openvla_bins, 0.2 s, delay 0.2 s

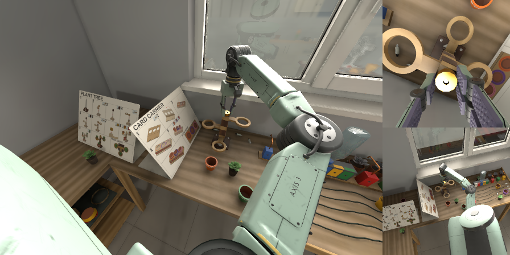R 178 -81 656, 0 77 64, -100 5 -6, 30. Base. Camera 573, 0 -77 -64

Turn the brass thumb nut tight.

128 128 128 128 197 185 44 128 128 128
